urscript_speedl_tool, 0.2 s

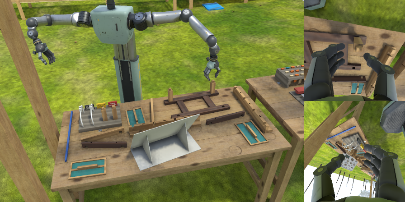R -834 870 1766, 41 82 -40, 32 29 90, 49, tips 0 -34 145, 23 33 146, 0 33 146, -23 33 146. L 414 1072 1769, 1 100 2, 97 -1 24, 50, tips 0 33 145, 23 -32 147, 0 -35 147, -23 -32 147. Base. Camera 1251, -3 59 81, 100 6 0

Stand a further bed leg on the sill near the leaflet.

speedl(in_tool([0.000, -0.002, 0.001, 0.00, 0.00, 0.00]), a=5) # right
rq_move(155) # right
set_thumb([0.000, 0.000, 0.000]) # right
set_index([0.000, 0.000, 0.000]) # right
set_middle([0.000, 0.000, 0.000]) # right
set_ring([0.000, 0.000, 0.000]) # right
speedl(in_tool([-0.031, -0.218, -0.007, 0.00, -0.02, 0.46]), a=5) # left
rq_move(153) # left
set_thumb([0.000, 0.000, 0.000]) # left
set_index([0.000, 0.000, 0.000]) # left
set_middle([0.000, 0.006, 0.000]) # left
set_ring([0.000, 0.000, 0.000]) # left
set_base([0.000, 0.000, 0.00])
